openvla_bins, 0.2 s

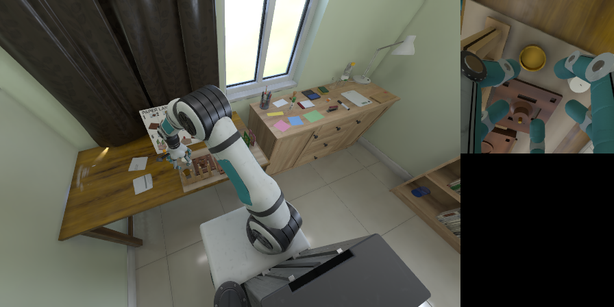R -280 47 891, 0 60 80, 15 -79 59, 64, tips 0 -40 147, 38 -12 146, 23 33 146, -23 32 146, -38 -12 146. Base. Head -22 53. Camera 1620, 0 -60 -80

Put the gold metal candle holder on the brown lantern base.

127 148 155 127 129 130 104 128 128 128 128 128 128 128 128 128 128 128 128 128 128 128 128 128 128 128 128
